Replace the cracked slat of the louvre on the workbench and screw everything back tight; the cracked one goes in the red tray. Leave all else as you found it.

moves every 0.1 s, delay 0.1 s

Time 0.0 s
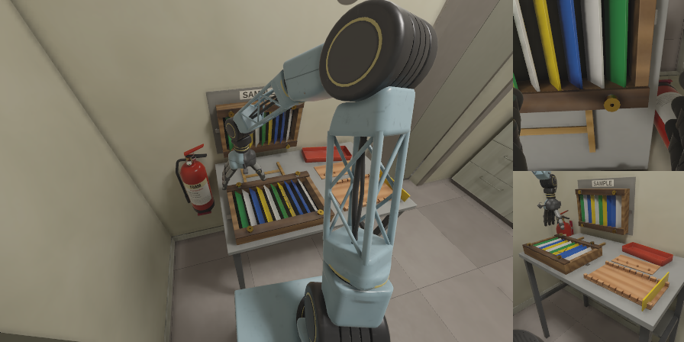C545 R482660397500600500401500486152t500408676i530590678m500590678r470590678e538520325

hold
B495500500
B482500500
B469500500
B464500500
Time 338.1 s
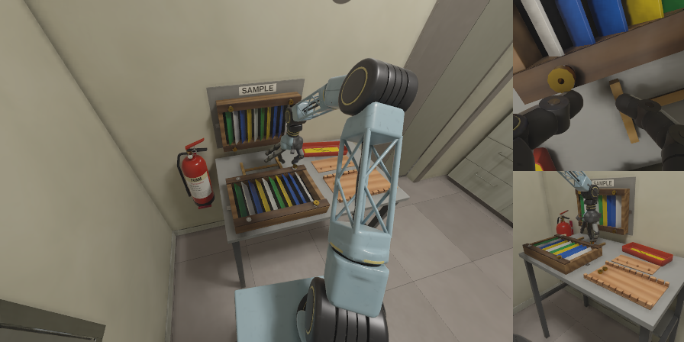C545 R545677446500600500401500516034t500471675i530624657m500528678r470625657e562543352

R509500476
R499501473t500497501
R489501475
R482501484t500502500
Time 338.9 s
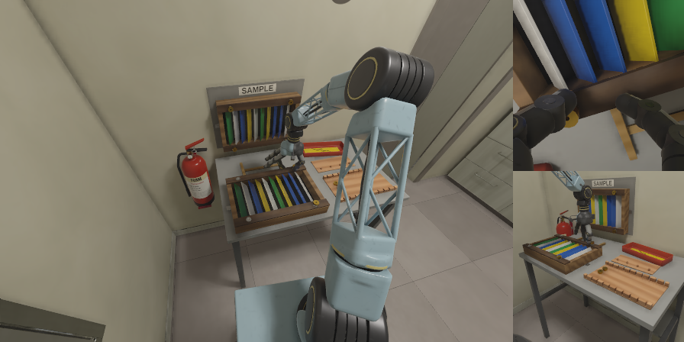C545 R539677437500600500401500516039t500466677i530624657m500528678r470625657e559538348

R501500528t500502499
R512501522
R519500516
R523501505t500497500
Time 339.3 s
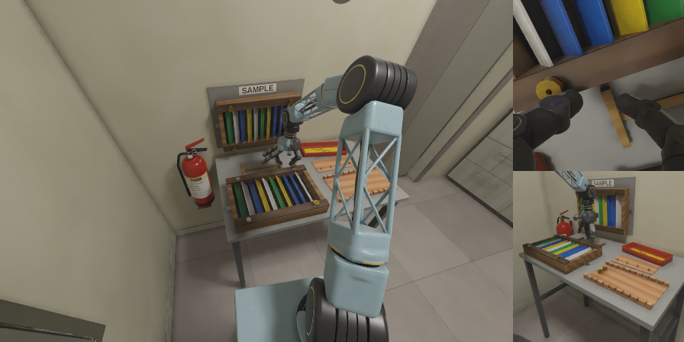C545 R540677446500600500401500516033t500472675i530624657m500528678r470625657e560543352

R523501495t500496501
R516500484t500495501
R509500476t500495501
R498501472t500496501
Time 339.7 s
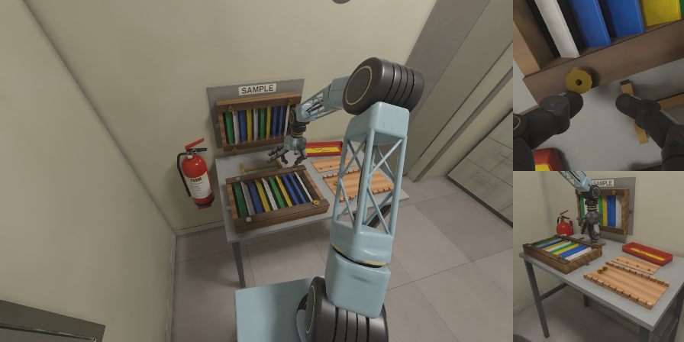C545 R548677443500600500401500516037t500468675i530624657m500528678r470625657e563540349

R489501475
R482501484
R478501493t500502500
R478500505t500503500
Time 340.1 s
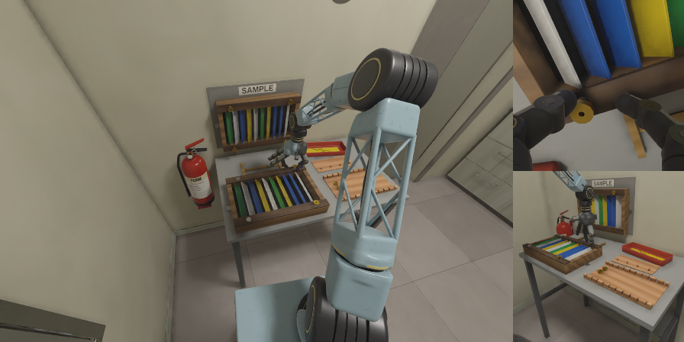C545 R544677436500600500401500516041t500465676i530624657m500528678r470625657e561537346

R482500515t500504500
R491500524t500505499
R501501528
R512501523t500501500
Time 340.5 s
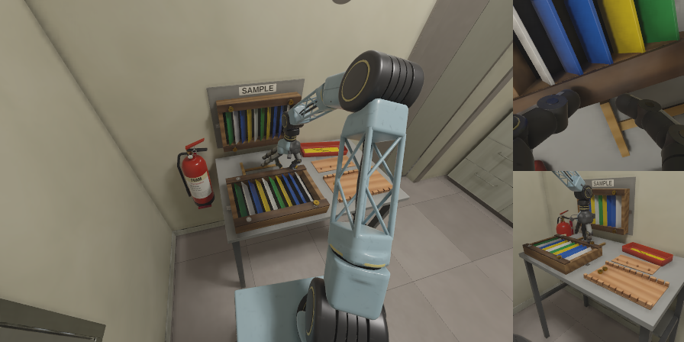C545 R538677441500600500401500516035t500470676i530624657m500528678r470625657e559541351

R520500516t500499501
R523500505t500498501
R523500495e516498495
R517501484t500495501e513492490
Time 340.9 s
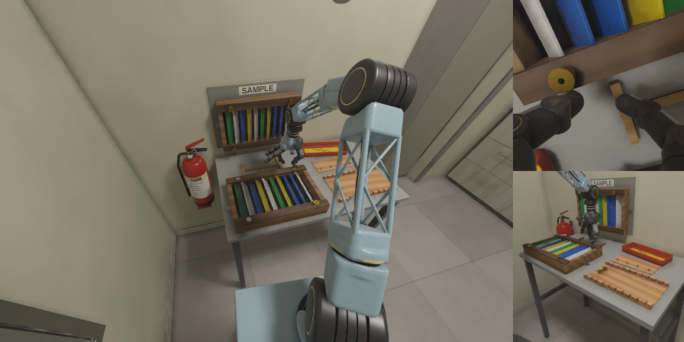C545 R544677446500600500401500516033t500472675i530624657m500528678r470625657e563543352

R512501477t500494501
R508501479
R508501489
R508500497
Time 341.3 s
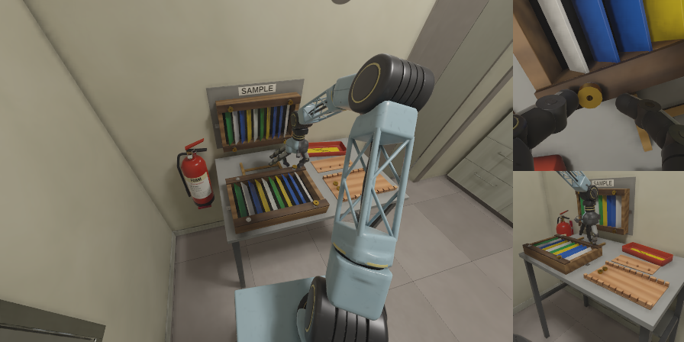C545 R550678440500600500401500516039t500467676i530624657m500528678r470625657e566540348

Rt500502500
hold
hold
hold
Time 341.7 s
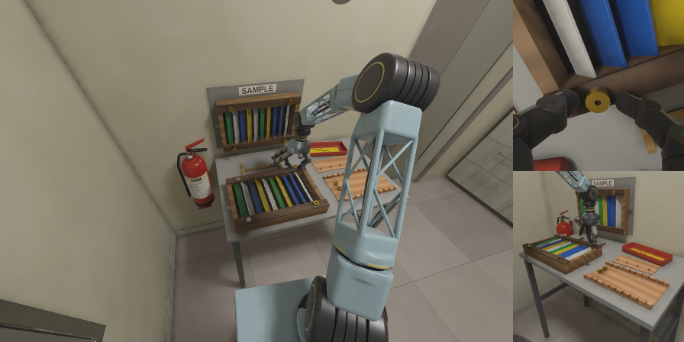C545 R551678439500600500401500516037t500468676i530624657m500528678r470625657e566540348

R495500501
R490500501
R487500493
R486500485
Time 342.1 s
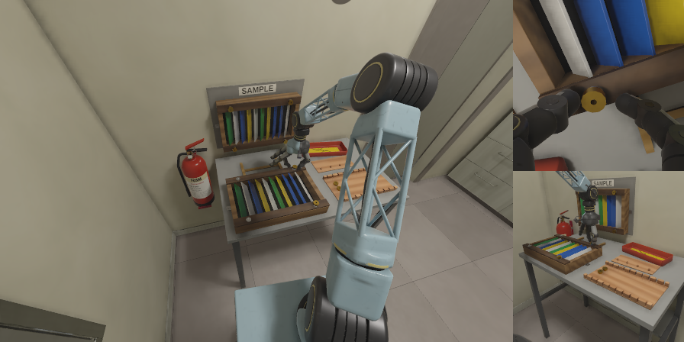C545 R549678440500600500401500516038t500467676i530624657m500528678r470625657e564539348

R482500485t500503499
R478501493t500504499
R479501506t500504499
R482500515t500504499
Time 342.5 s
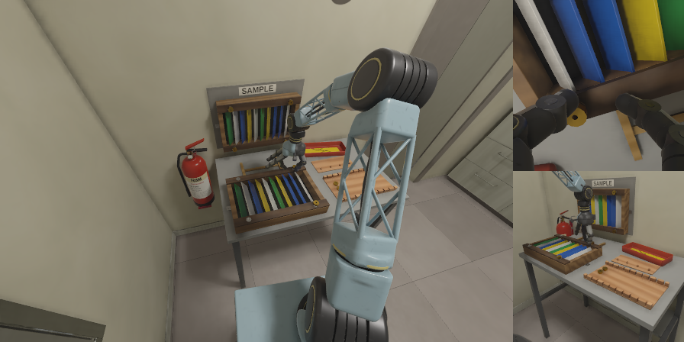C545 R541678435500600500401500516038t500467676i530624657m500528678r470625657e561538347

R489500525500500501500t500504499
R499501528
R511500525
R520500518t500499500
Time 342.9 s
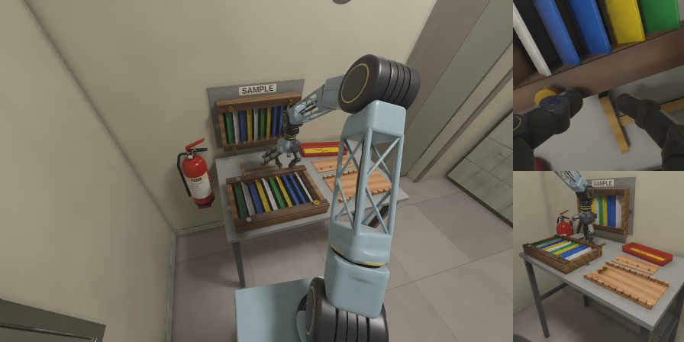C545 R538678444500600499401500516034t500471675i530624657m500528678r470625657e560543353

R525500506t500498500
R525500494
R518500482
R511499476
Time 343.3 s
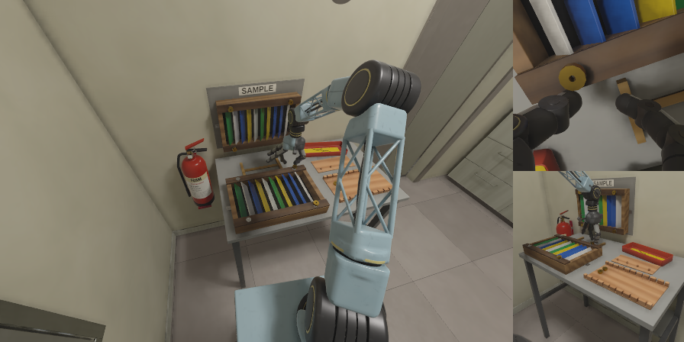C545 R548678445499600500401499516036t500470675i530624657m500528678r470625657e565543351

R507500480t500499501
R506499489
R505500498
hold
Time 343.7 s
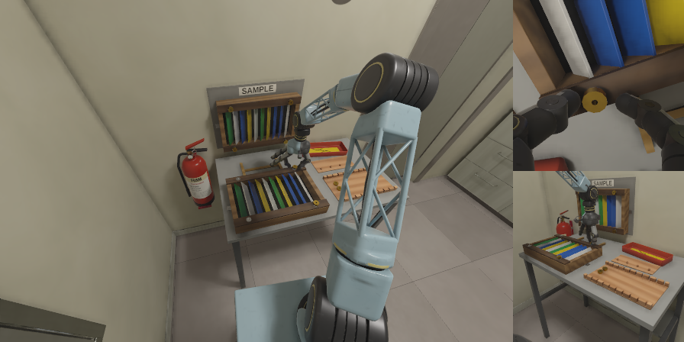C545 R551678439499600500401499516037t500469676i530624657m500528678r470625657e566540348

Rt500501500
hold
hold
R500501500500495499500t500504500m500497500
R500503500500490499500t500506500m500495500
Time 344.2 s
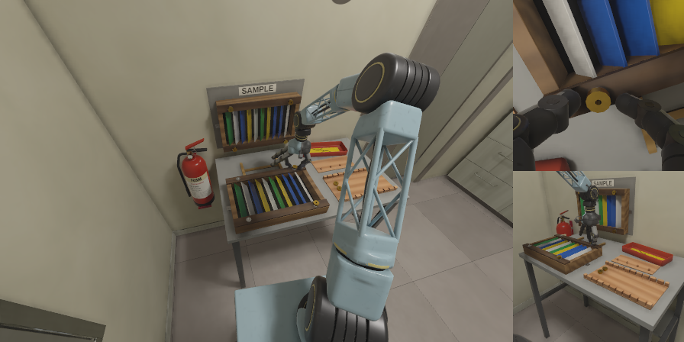C545 R551678440500600500401500512034t500471676i530624657m500527678r470625657e566540348

R499503500500491500500
Rt500506500m500495500
R500500500t500506500m500495500
Rt500501500m500495500
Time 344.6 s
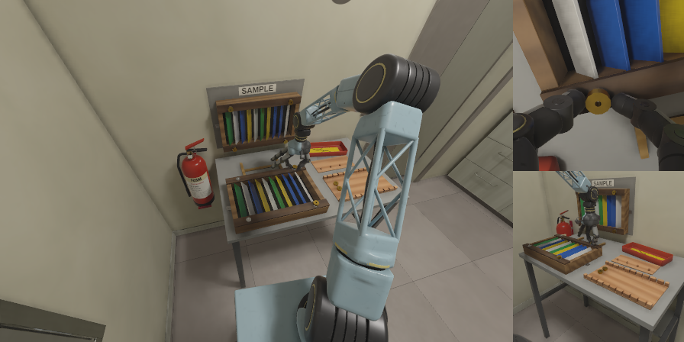C545 R551679440500600500400500506024t500475676i530624657m500523678r470625657e567541348

Rt500502499m500499500
R499500500500502500500t500513495i500497503m500483493r500498502
R500500500500511500500t500524490i500493506m500467484r500495505
R500500500500520500500t500532485m500456475r500491508
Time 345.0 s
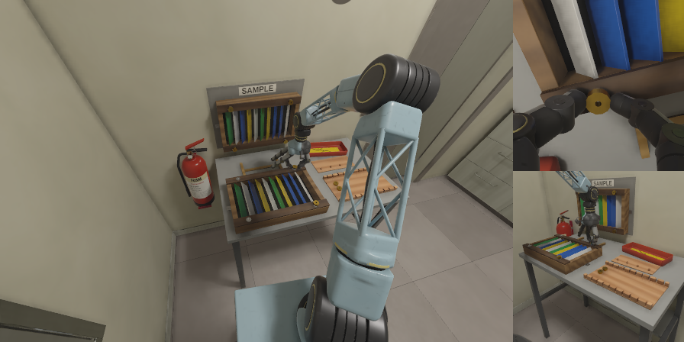C545 R551679440500600500401500512021t500477676i530622659m500521677r470623659e566540348

R500499500500525500500i500492506r500491507
R499499500500526500500i500492506r500492506
R500499500500527500500i500492506r500492506
R500499500500525500500i500492505r500492505
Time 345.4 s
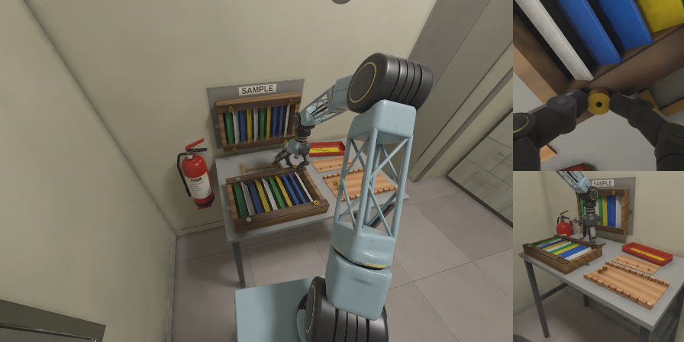C545 R551679440499600500411500546019t500478675i530613667m500520677r470613667e562539348

R500499500500516499500i500492505r500492505
R500499500500507499500i500492505
Ri500492505r500494504
Rr500494503
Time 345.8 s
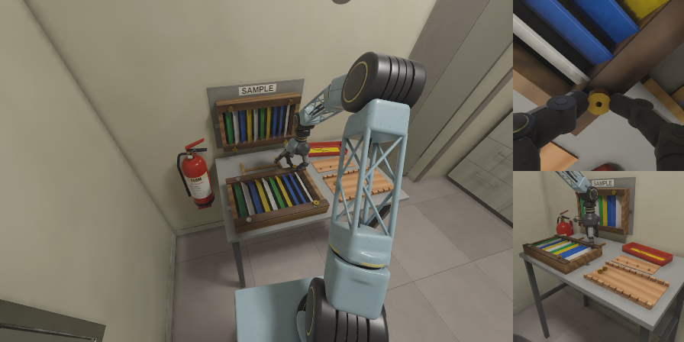C545 R551679440500600500419500559019t500478675i530603673m500520677r470605672e559539348

hold
hold
Rr500497501
R500498500r500496502
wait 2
R500498500500513500500
